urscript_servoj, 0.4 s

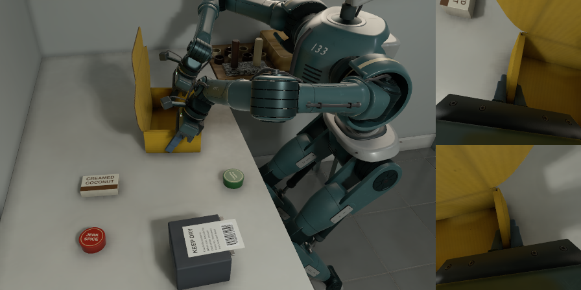R joints 98 47 -108 119 -121 74 -92, 488 -189 23, 48 -8 -87, -16 -99 0, 9. L joints 108 20 -120 106 67 -58 87, 510 41 23, 50 -7 -86, -16 -99 -1, 9. Torso joints 256. Base. Camera 585 904 718, -19 -76 -62, -98 22 3
servoj([1.7028, 0.8172, -1.8861, 2.0689, -2.1203, 1.2835, -1.6007]) # right
rq_move(234) # right
servoj([1.8838, 0.3453, -2.0911, 1.8522, 1.1609, -1.0065, 1.5271]) # left
rq_move(233) # left
set_torso([0.256])
set_base([0.000, 0.000, 0.0000])

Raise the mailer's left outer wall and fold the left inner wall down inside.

servoj([1.7258, 0.8287, -1.8714, 2.0519, -2.0563, 1.2901, -1.6503]) # right
rq_move(190) # right
servoj([1.9127, 0.3382, -2.0992, 1.8611, 1.1814, -1.0177, 1.5234]) # left
rq_move(189) # left
set_torso([0.253])
set_base([0.000, 0.000, 0.0001])
